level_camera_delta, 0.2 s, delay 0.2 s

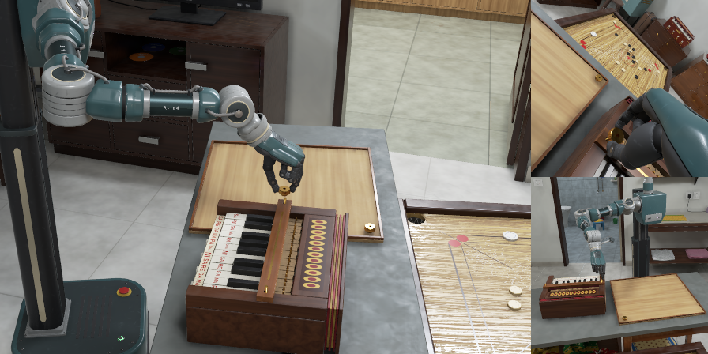R 59 791 1375, 1 100 0, 100 -1 8, 10, tips 15 30 124, 15 65 125, 6 45 63, -10 43 56, -22 42 51. Base. Camera 960, 1 49 87, 100 -2 0

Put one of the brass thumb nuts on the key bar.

R502508498500500500490t501508498i501492498m500499500r500500500l500500500 B500500500
